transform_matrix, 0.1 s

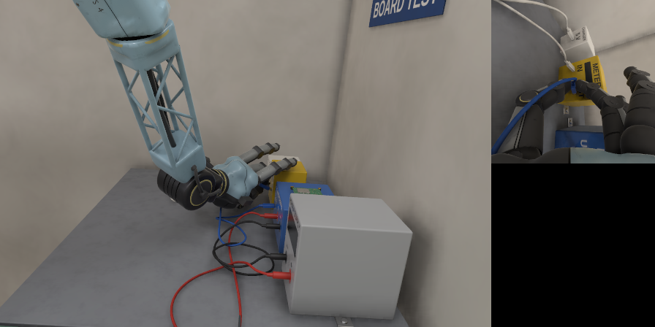R 949 -42 58, 90 35 -27, 38 -31 87, 3, tips 0 -14 175, 30 95 176, 0 12 177, -30 95 176. Camera 413 -744 378, 55 79 -29, 83 -55 7
matrix: -0.226 0.380 0.897 0.949 0.884 -0.307 0.353 -0.042 0.409 0.872 -0.267 0.058; gripper: 0.003; thumb: 0.000 -0.014 0.175; index: 0.030 0.095 0.176; middle: 0.000 0.012 0.177; ring: -0.030 0.095 0.176

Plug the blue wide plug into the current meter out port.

matrix: -0.146 0.380 0.914 0.949 0.912 -0.307 0.273 -0.045 0.384 0.873 -0.301 0.054; gripper: 0.000; thumb: 0.000 -0.001 0.169; middle: 0.000 -0.009 0.167
